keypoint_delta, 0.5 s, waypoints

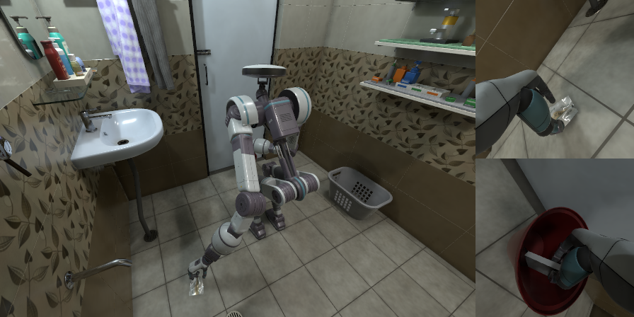R 139 1220 1655, 57 81 -11, -42 41 81, 12, tips 21 41 153, 30 75 154, 6 72 155. L -242 1342 559, 4 98 -21, 99 -1 14, 30, tips 22 -23 154, 21 -93 155, 9 -54 93. Base. Camera 1417, 0 59 81, 100 -1 0

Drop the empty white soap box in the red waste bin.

R501568497494508513503497494t500505499i500498499m499496498 L484531479492500502501499503t500500500i500500500m500500500 B500500500
